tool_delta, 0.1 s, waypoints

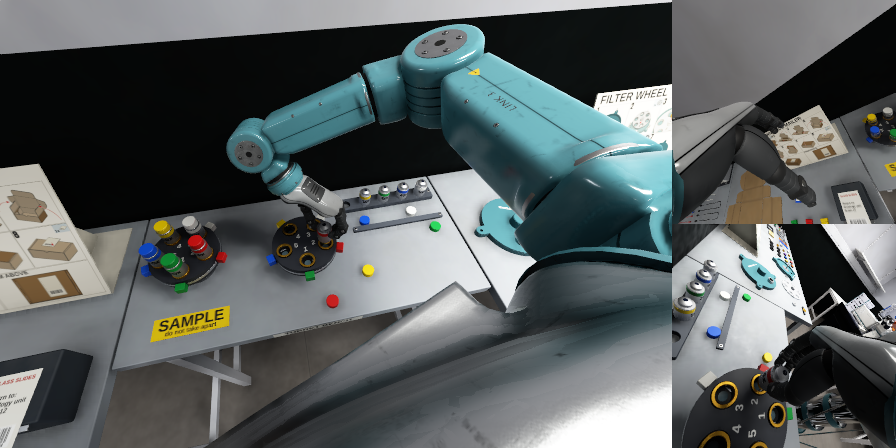R -25 452 320, 0 100 0, 95 0 -31, 24, tips 16 26 124, 24 66 125, 6 65 125. L -510 61 90, 0 100 0, 52 0 -85, 96, tips 15 12 123, 21 -106 124, 4 -106 125. Base. Head -31 54. Camera 589, 0 81 59, 100 0 0

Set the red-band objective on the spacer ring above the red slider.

R500501502500500501486t502520494i499491498m500491496 L500500500500500500500 B500500500 E501500
